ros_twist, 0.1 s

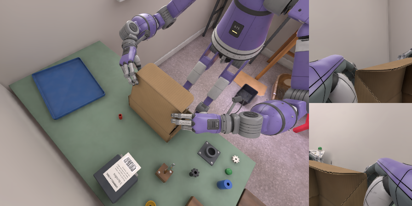R 532 -139 191, 14 70 -70, 83 30 47, 55, tips 15 12 124, 24 81 125, 6 81 125, -10 40 66. L 534 97 191, 12 -71 -69, -83 31 -47, 55, tips 15 -12 124, 24 -81 125, 7 -81 126, -10 -40 66. Base. Camera 818 166 686, -44 -30 -85, -70 71 11

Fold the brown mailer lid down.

right_twist: {linear: {x: -0.064, y: 0.001, z: -0.040}, angular: {x: 0.02, y: -0.67, z: -0.01}}
right_gripper: {position: 0.054}
right_thumb: {thumb_x: 0.000, thumb_y: 0.000, thumb_z: 0.000}
right_index: {index_x: 0.000, index_y: 0.000, index_z: 0.000}
right_middle: {middle_x: 0.000, middle_y: 0.000, middle_z: 0.000}
right_ring: {ring_x: 0.000, ring_y: 0.000, ring_z: 0.000}
left_twist: {linear: {x: -0.064, y: 0.006, z: -0.039}, angular: {x: 0.01, y: -0.67, z: -0.07}}
left_gripper: {position: 0.055}
left_thumb: {thumb_x: 0.000, thumb_y: 0.000, thumb_z: 0.000}
left_index: {index_x: -0.010, index_y: -0.002, index_z: 0.000}
left_middle: {middle_x: 0.000, middle_y: 0.000, middle_z: 0.000}
left_ring: {ring_x: 0.000, ring_y: 0.000, ring_z: 0.000}
cmd_vel: {linear: {x: 0.000, y: 0.000}, angular: {z: 0.00}}
